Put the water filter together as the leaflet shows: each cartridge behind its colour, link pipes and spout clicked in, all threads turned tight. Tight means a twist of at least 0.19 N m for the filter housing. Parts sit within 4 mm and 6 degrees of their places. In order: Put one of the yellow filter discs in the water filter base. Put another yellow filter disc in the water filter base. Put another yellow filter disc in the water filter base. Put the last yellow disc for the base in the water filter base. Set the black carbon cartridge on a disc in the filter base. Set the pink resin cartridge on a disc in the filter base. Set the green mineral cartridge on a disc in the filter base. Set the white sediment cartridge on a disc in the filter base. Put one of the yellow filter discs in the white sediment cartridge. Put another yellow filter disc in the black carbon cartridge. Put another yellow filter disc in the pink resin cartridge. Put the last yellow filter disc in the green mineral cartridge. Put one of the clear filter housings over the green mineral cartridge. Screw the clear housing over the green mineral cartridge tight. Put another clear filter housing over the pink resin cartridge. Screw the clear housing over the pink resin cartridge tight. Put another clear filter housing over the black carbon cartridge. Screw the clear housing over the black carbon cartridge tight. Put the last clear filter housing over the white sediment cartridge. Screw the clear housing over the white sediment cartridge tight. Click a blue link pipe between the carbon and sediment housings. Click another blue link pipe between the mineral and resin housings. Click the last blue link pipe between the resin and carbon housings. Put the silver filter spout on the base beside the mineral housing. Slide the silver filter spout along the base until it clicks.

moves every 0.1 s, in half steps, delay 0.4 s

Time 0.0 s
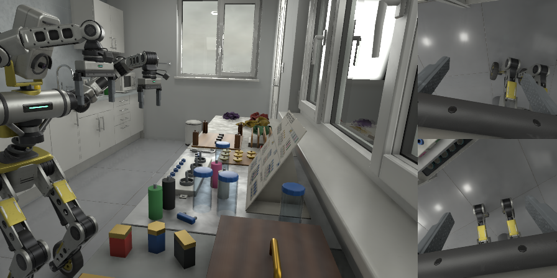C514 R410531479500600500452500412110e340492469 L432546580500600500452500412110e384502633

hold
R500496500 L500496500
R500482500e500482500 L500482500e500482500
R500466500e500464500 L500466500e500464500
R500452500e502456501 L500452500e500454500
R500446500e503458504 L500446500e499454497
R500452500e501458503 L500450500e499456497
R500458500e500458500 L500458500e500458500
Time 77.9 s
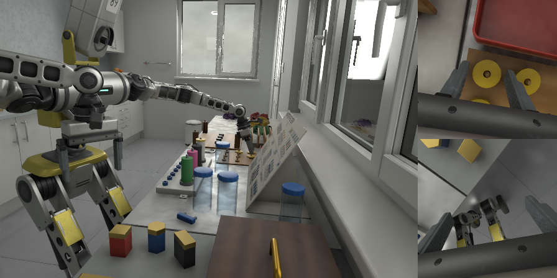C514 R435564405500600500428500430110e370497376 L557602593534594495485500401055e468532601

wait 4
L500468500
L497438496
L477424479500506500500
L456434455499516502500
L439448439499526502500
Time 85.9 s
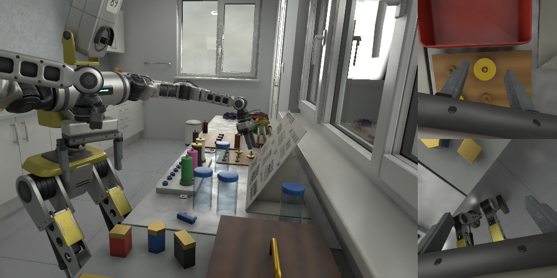C514 R435564405500600500428500430110e370497376 L554593577531594486460500408055e468529602

hold
L501518498
L501536498
L499538497
L499528497
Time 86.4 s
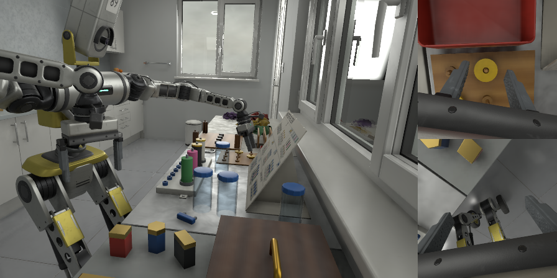C514 R435564405500600500428500430110e370497376 L554593577532594486460500408055e468529602

L500518500
L502510501
L500504500
hold
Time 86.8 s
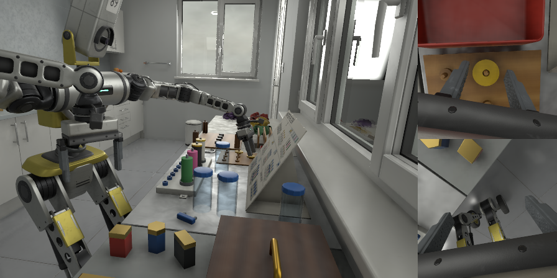C514 R435564405500600500428500430110e370497376 L554600576532594486460500408055e469531601

hold
L500500500502500501460
L500500500502500501460
L500500500500500500460
L500500500500500500490
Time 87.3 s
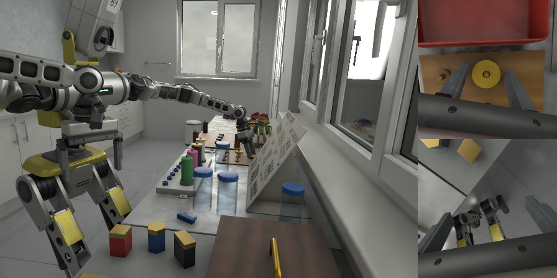C514 R435564405500600500428500430110e370497376 L554602576532594486460500408055e469532601

L500500500500500500490
L501500498500500500490
hold
hold
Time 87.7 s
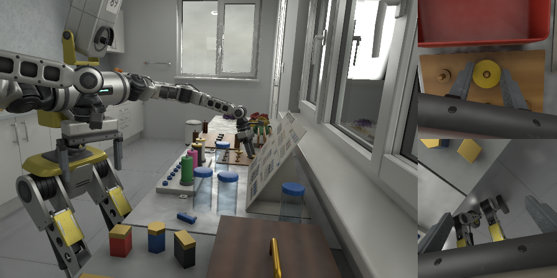C514 R435564405500600500428500430110e370497376 L554602577531594487460500408041e469532601

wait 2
L500468500
L496436498
L479422480500504500500
L458428456500510500500
L442438438500518500500
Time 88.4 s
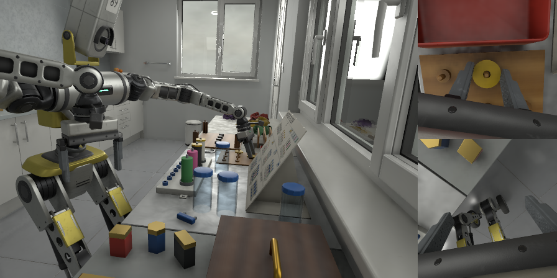C514 R435564405500600500428500430110e370497376 L554601576531594487460500408041e469532600

L433448429499524502500
L430452423499530502500
L430452423499534502500
L430454423499536502500
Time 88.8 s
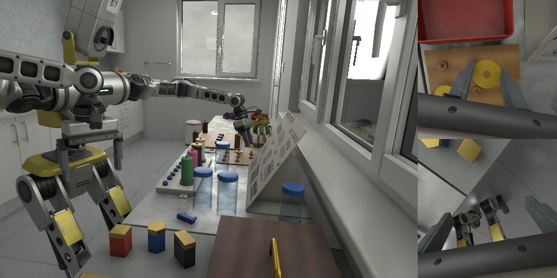C514 R435564405500600500428500430110e370497376 L547584568531594485454501411041e464524605

L429456425499538502500
L429466425499538502500
L430478426499538502500
L430486426499540502500
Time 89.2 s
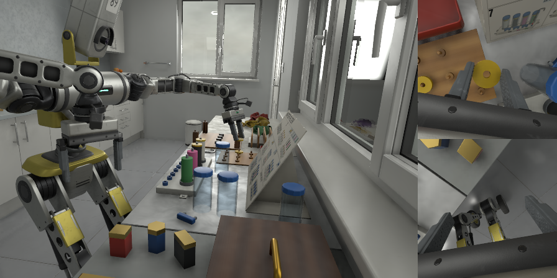C514 R434564405500600500428500430110e370497376 L532574552526594478434501424041e460520608

L430488426500540500500
L429490425500538500500
L427490424499538502500
L423490422499536502500
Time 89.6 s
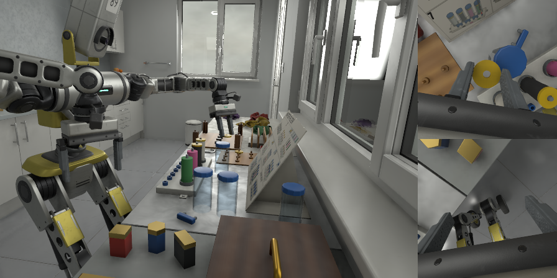C514 R435564405500600500428500430110e370497376 L519569538520594472418500443041e460520608

L424488420500534500500
L429490425500528500500e548528455
L436496433499522502500
L451512450499514502500
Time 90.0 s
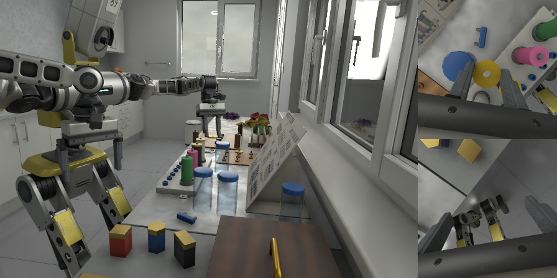C514 R435564406500600500428500430110e370497376 L501566520510594468404500471041e467526603

L470528471
L487524486500502500500
hold
hold
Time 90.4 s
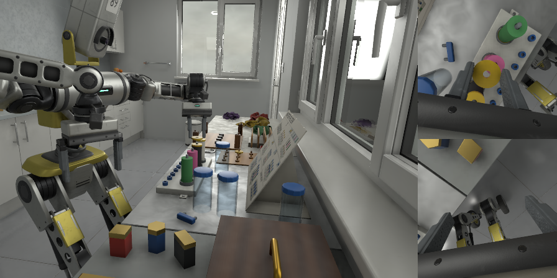C514 R434564405500600500428500430110e370497376 L489565506505594467401500487041e475530595

hold
L501510503
L502522505
L501528503498500499500
L500526500
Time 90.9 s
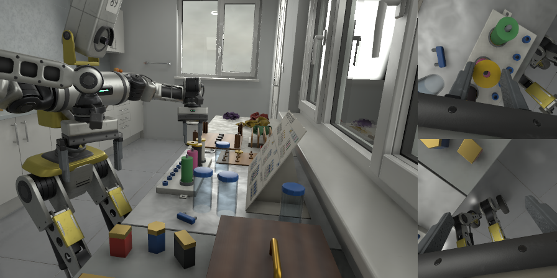C514 R435564405500600500428500430110e370497376 L486569504504594467401500489041e477533592

L500520500
L500514500
L500508500
hold
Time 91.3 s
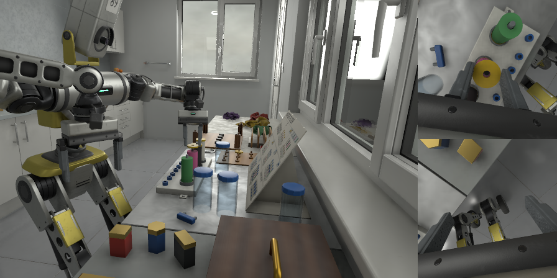C514 R435564405500600500428500430110e370497376 L487572504504594466401500488041e476534593

hold
L500500500500500500512
hold
hold
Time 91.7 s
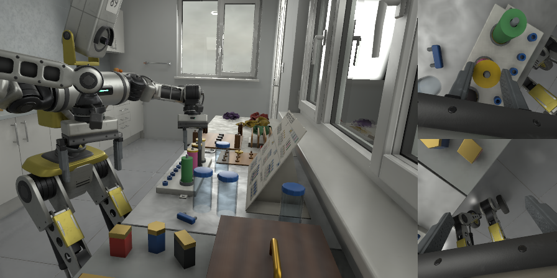C514 R435564405500600500428500430110e370497376 L487576504504594466401500489041e476534594

hold
L500494500
L501468503
L504442509
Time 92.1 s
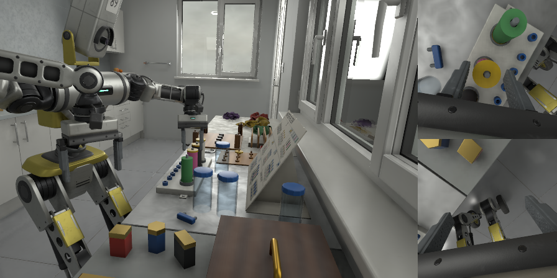C514 R435564405500600500428500430110e370497376 L487576504504594466401501489053e476534594

L522442536502498501500
L541458564505496503500
L553486584508496502500
L558510593509494500500
L558522597511492501500
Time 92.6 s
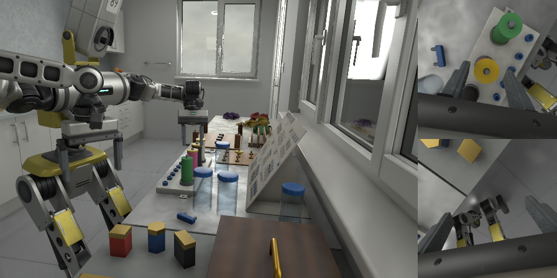C514 R435564405500600500428500430110e370497376 L487569505505594466401501489053e476533594

L558522597511492501500
L559522596512490502500
L559524596512490502500
L557528595514490503500
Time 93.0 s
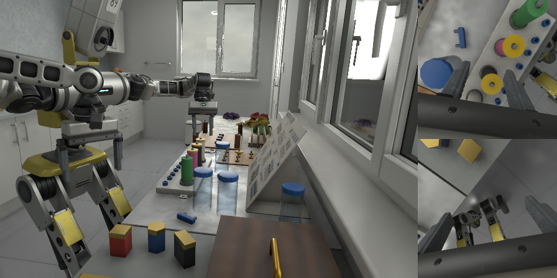C514 R435564405500600500428500430110e370497376 L499566524505596471401500484053e464523605

L557532595514490503500
L555536594514490503500
L556538592512490502500
L556540592512490502500
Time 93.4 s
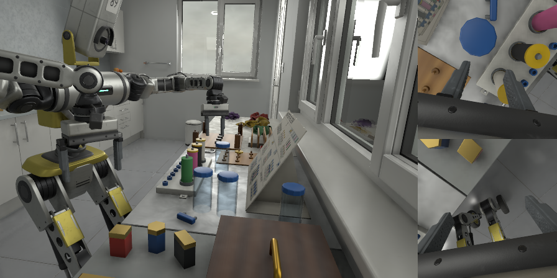C514 R435564405500600500428500430110e370497376 L511571545504598480403500478053e459519609

L554540591512492502500
L555540589512492504500
L555540589510492503500
L553538584508494502500
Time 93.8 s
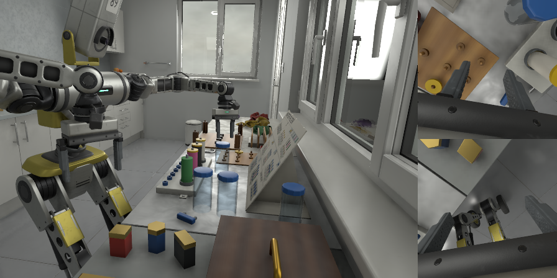C514 R434564405500600500428500430110e370497376 L521577563503599488404499472053e459519608

L547534574506496501500
L534536551504498500500
L522536532503498499500
L511524514
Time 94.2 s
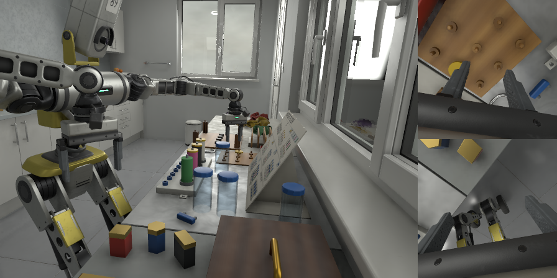C514 R435564405500600500428500430110e370497376 L534587585500600497406499465053e465526604

hold
hold
hold
hold
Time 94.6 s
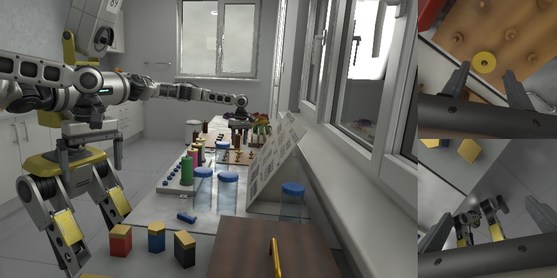C514 R435564405500600500428500430110e370497376 L540594595499600499407499463053e469531601

hold
hold
L501500498
hold
hold
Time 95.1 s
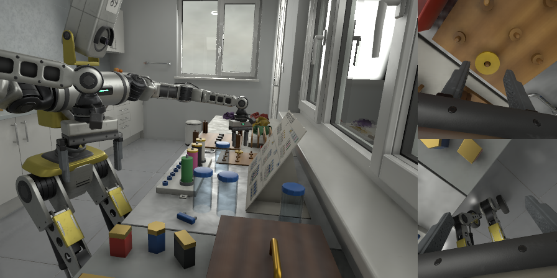C514 R435564405500600500428500430110e370497376 L540595595500600499407500463053e469531601

hold
L500516500
L499532502503500499500e501500498
L499536502
L500526500
L498520499
L500510500
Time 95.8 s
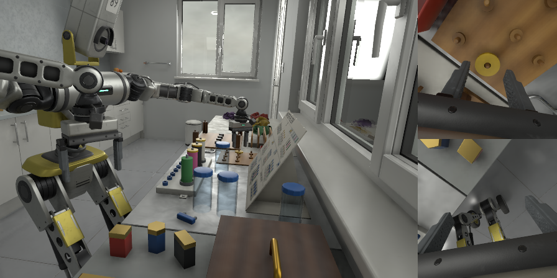C514 R434564405500600500428500430110e370497376 L540597595500600500407500463053e469531601

L500504500
hold
hold
L499500502500500500460
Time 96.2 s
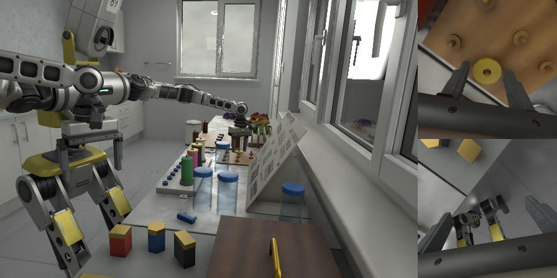C514 R435564406500600500428500430110e370497376 L540602595500600501407500463053e470532600

L500500500500500500460
L500500500500500500460
L500500500500500500490
L500500500500500500490
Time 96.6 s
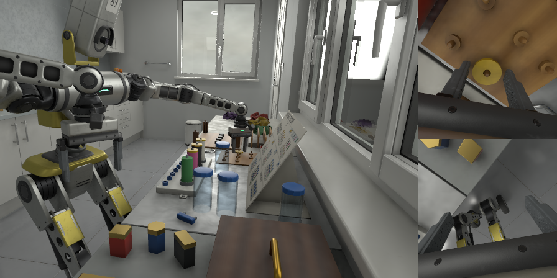C514 R434564405500600500428500430110e370497376 L540603595500600501407500463052e470532600

L500500500500500500490
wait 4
L500468500
L498436495
L486424475500502500500
L471432447500504500500
L460444425500506500500
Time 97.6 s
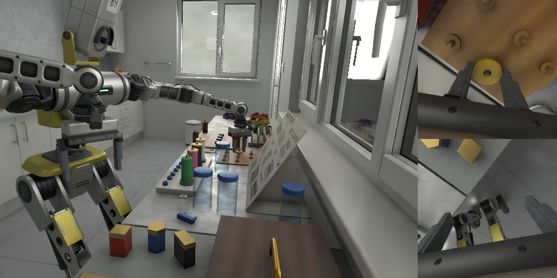C514 R435564405500600500428500430110e370497376 L540602595500600501407500463042e470532600

L453456413499508502500
L451464407499512502500
L449466406499512502500
L449464406499512502500
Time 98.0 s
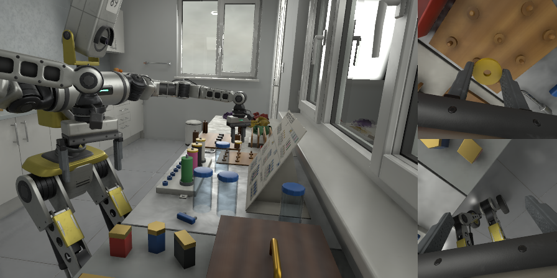C514 R434564405500600500428500430110e370497376 L535586585501600501406501466042e465525604

L451464407499514502500
L452464405499516502500
L450466404499516502500
L450472404499516502500
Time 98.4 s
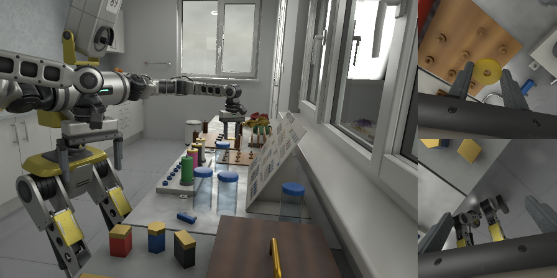C514 R434564405500600500428500430110e370497376 L525578566501600501403501474042e464524605

L449482404500516500500e539518464
L449488404500518500500e544520455
L449490404499518502500
L449492404499516502500
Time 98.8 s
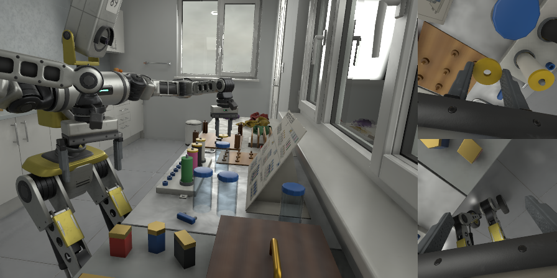C514 R435564405500600500428500430110e370497376 L516571548500600501401501484042e468526602

L448492401500516500500e548520433
L448492401500516500500e548502424
L449492402499514502500e546480425
L449492404499514502500e542470418
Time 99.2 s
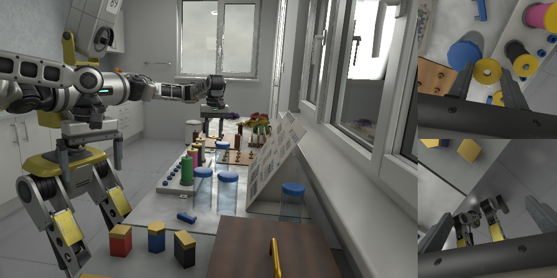C514 R435564406500600500428500430110e370497376 L503568524500600501400500498042e480533589

L448492405499512502500e537468416
L450494409497510501500e529466414
L456498419498508499500e522476423
L470514441
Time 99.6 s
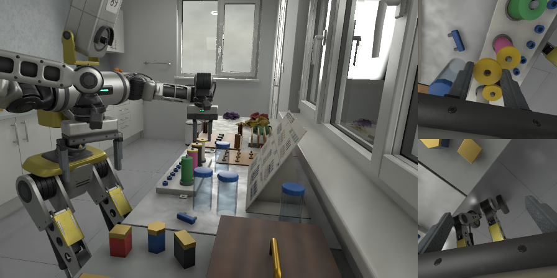C514 R435564405500600500428500430110e370497376 L494567506500600501400500507042e488532577

L483528464
L492522485499500502500
hold
hold
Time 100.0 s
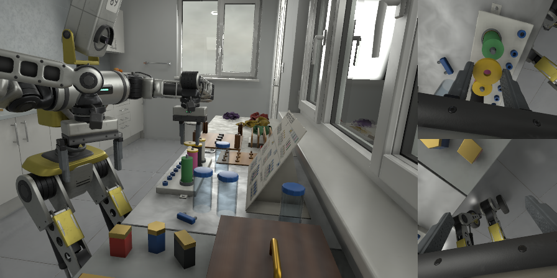C514 R434564405500600500428500430110e370497376 L484566488501600501401501515042e495525559

hold
L502510501
L503520499
L503526499
L502526501
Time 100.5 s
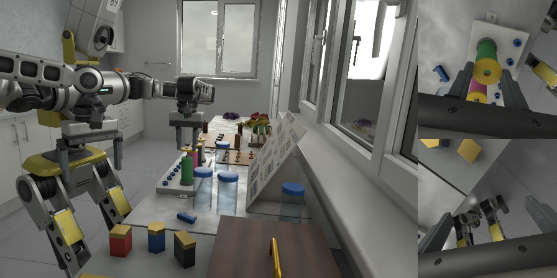C514 R435564405500600500428500430110e370497376 L483570484500600501401500515042e495527554

L500522500
L500514500
L500506500
hold
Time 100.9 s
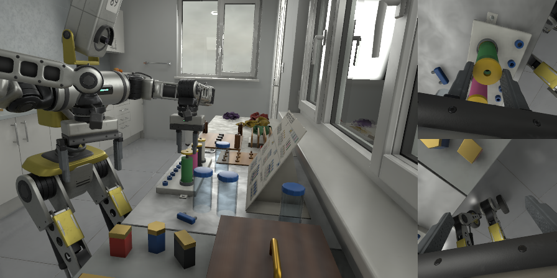C514 R435564405500600500428500430110e370497376 L483573484500600501401500515042e495529554

hold
L500500500500500500510
hold
hold
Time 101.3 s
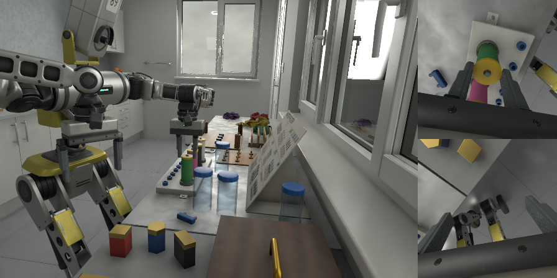C514 R435564405500600500428500430110e370497376 L483577484500600501401500515042e495531555

hold
L500494500
L501470498
L505444491500498500500
L515440463500488500500
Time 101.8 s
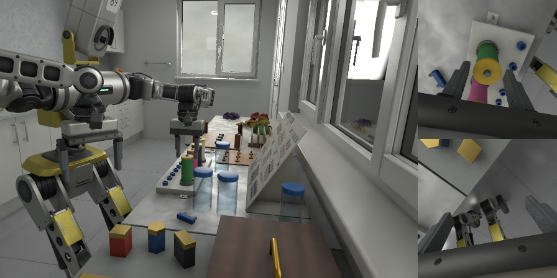C514 R435564405500600500428500430110e370497376 L483577484500600501401500515052e495531555

L525454434500478500528
L531476423500470500500
L530494425500464500500
L529502427500462500500e495490432
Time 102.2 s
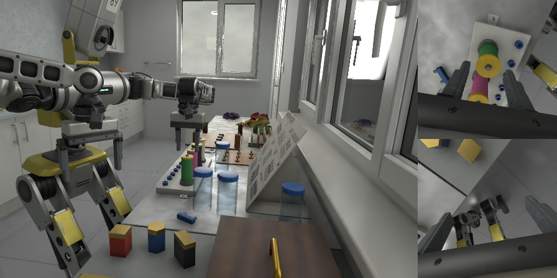C514 R434564406500600500428500430110e370497376 L484569483500600500401500513052e495528554

L530504425498462499500e492488437
L530504425498466499500
L531506428498470499500
L522520444498480499500
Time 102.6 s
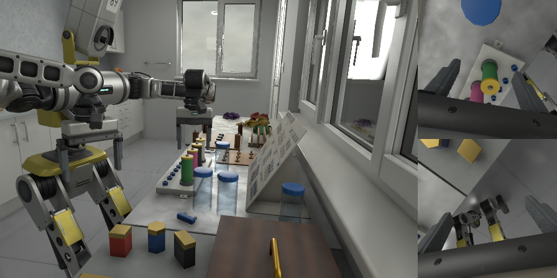C514 R435564406500600500428500430110e370497376 L491564465499600501401500486080e496524535

L514532464498490499500
L507526486
L505508496499498497500
hold
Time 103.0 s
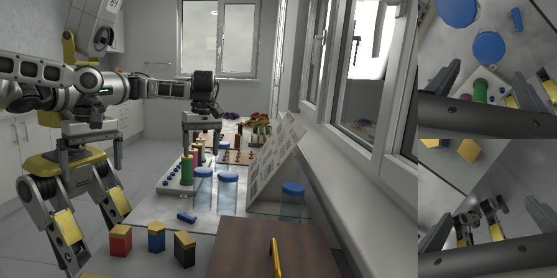C514 R434564405500600500428500430110e370497376 L497566451499600500406499466080e493523522

L500500500500500500500
hold
hold
L500522500
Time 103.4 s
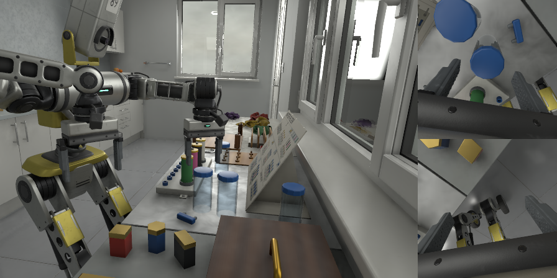C514 R435564406500600500428500430110e370497376 L498569449500600500407500464080e492524520

L500542500
L500546500
L500536500
L500524500
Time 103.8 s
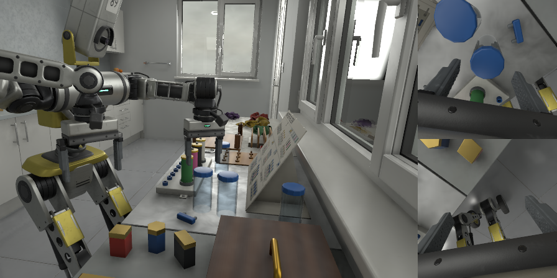C514 R434564405500600500428500430110e370497376 L498571449500600500407500464080e492525520

L500512500
L500504500
hold
L500500500500500500460
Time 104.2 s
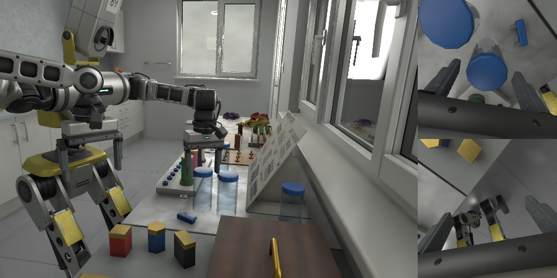C514 R434564405500600500428500430110e370497376 L498578449500600500407500464080e492529520

L500500500500500500460
L500500500500500500460
L500500500500500500490
L500500500500500500490
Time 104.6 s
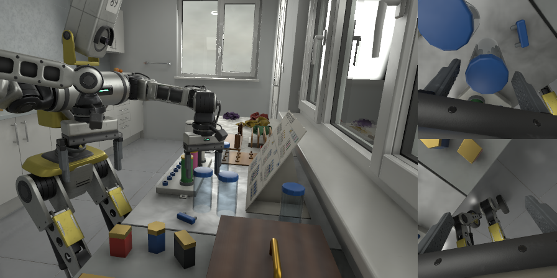C514 R435564405500600500428500430110e370497376 L498579449500600500407500464075e492530520

L500500500500500500490
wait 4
L499472502
L497442505500498500500
L491422522500492500500
L482416543500486500500e514458539
L479414554500480500500e514446552
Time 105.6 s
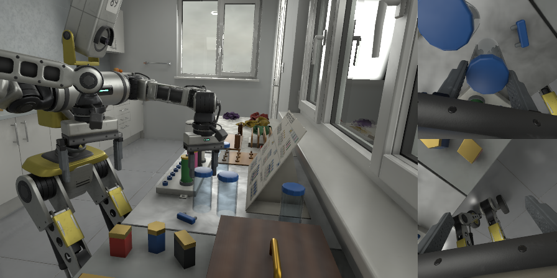C514 R435564405500600500428500430110e370497376 L498579449500600500407500464058e492530520

L477416558500476500500e510436550
L476418560502472501500e505432552
L475420561502470501500e498426555
L474434563501468503500e495434558
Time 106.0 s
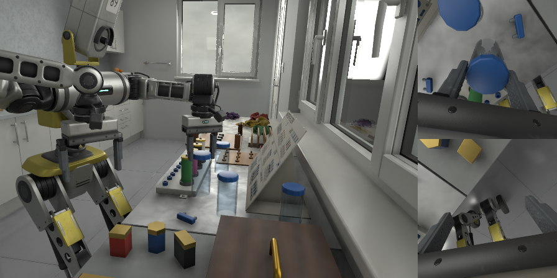C514 R435564405500600500428500430110e370497376 L496565453500600500409500459058e494523524

L472450567499466502500e495456563
L470464570500466500500
L471476568502472501500e493478562
L479500550501482503500e491482552
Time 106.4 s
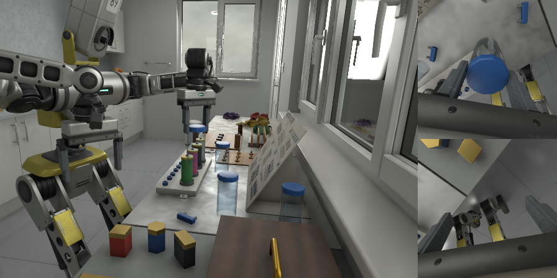C514 R434564405500600500428500430110e370497376 L490545468501600500420500439058e494505539

L486524531501490503500e495496536
L494522515
hold
L500500500
